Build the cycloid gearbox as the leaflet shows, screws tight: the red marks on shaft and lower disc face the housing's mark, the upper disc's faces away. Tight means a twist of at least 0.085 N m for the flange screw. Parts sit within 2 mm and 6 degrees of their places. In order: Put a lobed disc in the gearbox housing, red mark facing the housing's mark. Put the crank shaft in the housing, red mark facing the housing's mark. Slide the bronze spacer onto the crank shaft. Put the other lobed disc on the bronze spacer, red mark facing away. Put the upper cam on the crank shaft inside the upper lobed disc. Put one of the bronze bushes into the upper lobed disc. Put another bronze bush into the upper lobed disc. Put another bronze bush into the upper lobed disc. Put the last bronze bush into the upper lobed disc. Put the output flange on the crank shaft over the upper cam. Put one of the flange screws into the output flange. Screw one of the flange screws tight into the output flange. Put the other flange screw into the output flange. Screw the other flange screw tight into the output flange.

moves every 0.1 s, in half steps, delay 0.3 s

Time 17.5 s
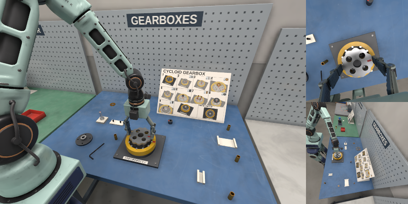C533 R480622373500600501596500473105e429481357

R499508498
R499508498
R500506500
R500508500
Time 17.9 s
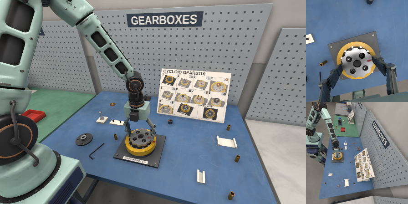C533 R479625373500600501596500473105e431483358

R500508500
R500506500
hold
hold
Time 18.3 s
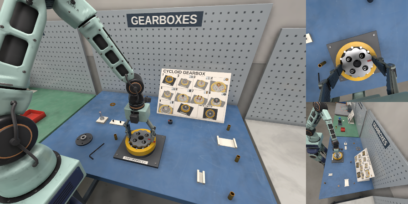C533 R479627373500600501596500473105e432484359

hold
R500500500500500500510
R500500500500500500507
hold
hold
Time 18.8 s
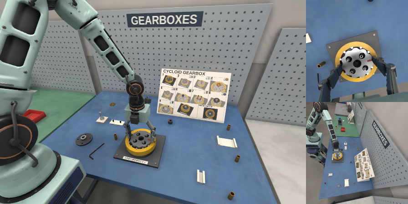C533 R479628373500600501596500473105e433484359

hold
hold
R500482500
R498464501
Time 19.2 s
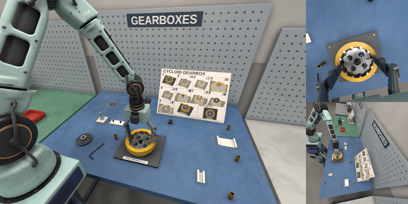C533 R479628373500600501596500473113e433484359

R494452502
R489450508500496500460
R473460521500486500460
R457474536497472500460
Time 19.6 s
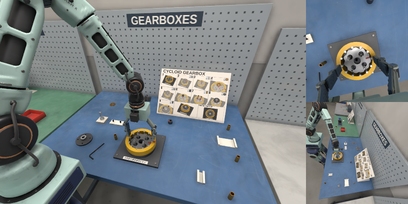C533 R479624373500600501596500473113e431482357

R444488545497452500460
R435496553500436500460
R427500559501430502460
R419500565500428500464e470500506
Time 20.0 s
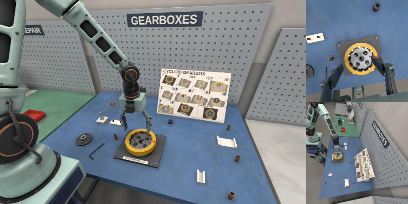C533 R474615377501600501599499483094e423478352

R412500570500428500500e465504510
R412502570500430500500e471506511
R412500570501428502500e476508515
R410500571501426502500
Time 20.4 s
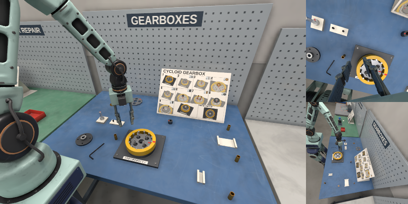C533 R458615390501600500594499534037e417477352

R412502570501428502500
R414502569500430500500
R417500566500428500500
R424500559500432503500
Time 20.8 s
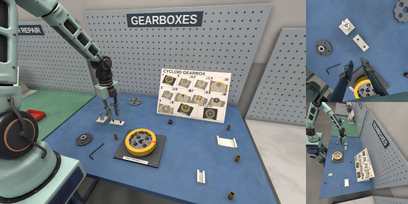C533 R439615406501600501563499578030e411478356

R440500547500440503500
R457502536501452502500
R465504527501474502500
R473506521501492502500
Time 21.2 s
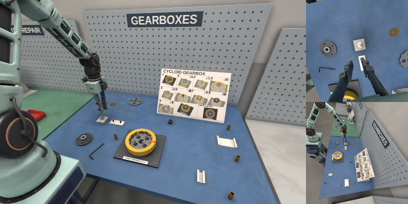C533 R421615420501600500514500599030e407482361

R483510514
R493512505
R498510501
R500506500
